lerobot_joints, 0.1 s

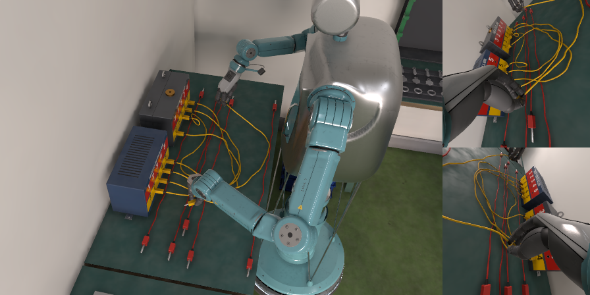R joints 5 45 -21 114 54 -59 -32, 388 -232 872, 10 -7 -99, 52 85 0, 7, tips 16 36 124, 24 58 125, 6 58 126. L joints 8 53 -26 112 62 -53 -33, 391 262 871, 10 7 -99, -52 86 1, 7, tips 15 -35 124, 24 -56 126, 6 -58 125. Torso joints 385. Base. Camera 181 1093 2048, 11 -67 -73, -98 -19 3
{"right_j1.pos": 5.5, "right_j2.pos": 44.7, "right_j3.pos": -20.8, "right_j4.pos": 114.5, "right_j5.pos": 54.4, "right_j6.pos": -59.5, "right_j7.pos": -32.3, "right_grip.pos": 7, "right_thumb_x.pos": 15.5, "right_thumb_y.pos": 36.3, "right_thumb_z.pos": 124.2, "right_index_x.pos": 23.7, "right_index_y.pos": 57.7, "right_index_z.pos": 125.2, "right_middle_x.pos": 5.9, "right_middle_y.pos": 58.4, "right_middle_z.pos": 125.5, "left_j1.pos": 8.3, "left_j2.pos": 53.3, "left_j3.pos": -25.5, "left_j4.pos": 111.6, "left_j5.pos": 61.9, "left_j6.pos": -52.8, "left_j7.pos": -33.5, "left_grip.pos": 7, "left_thumb_x.pos": 15.1, "left_thumb_y.pos": -35.4, "left_thumb_z.pos": 124.1, "left_index_x.pos": 24.0, "left_index_y.pos": -56.2, "left_index_z.pos": 125.5, "left_middle_x.pos": 5.8, "left_middle_y.pos": -58.1, "left_middle_z.pos": 125.2, "t1.pos": 385.3, "forward.pos": 0.0, "left.pos": 0.0, "turn_left.pos": 0.0}

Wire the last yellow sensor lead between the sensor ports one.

{"right_j1.pos": 15.7, "right_j2.pos": 38.0, "right_j3.pos": -27.7, "right_j4.pos": 109.3, "right_j5.pos": 55.8, "right_j6.pos": -65.2, "right_j7.pos": -39.0, "right_grip.pos": 0, "right_thumb_x.pos": 16.9, "right_thumb_y.pos": 49.4, "right_thumb_z.pos": 120.1, "right_index_x.pos": 22.6, "right_index_y.pos": 51.8, "right_index_z.pos": 123.3, "right_middle_x.pos": 5.5, "right_middle_y.pos": 51.7, "right_middle_z.pos": 122.5, "left_j1.pos": 18.9, "left_j2.pos": 50.1, "left_j3.pos": -29.7, "left_j4.pos": 101.1, "left_j5.pos": 72.8, "left_j6.pos": -57.8, "left_j7.pos": -50.1, "left_grip.pos": 0, "left_thumb_x.pos": 16.0, "left_thumb_y.pos": -48.0, "left_thumb_z.pos": 119.9, "left_index_x.pos": 22.6, "left_index_y.pos": -49.4, "left_index_z.pos": 123.2, "left_middle_x.pos": 5.5, "left_middle_y.pos": -52.0, "left_middle_z.pos": 122.8, "t1.pos": 384.5, "forward.pos": 0.2, "left.pos": 0.0, "turn_left.pos": 0.0}
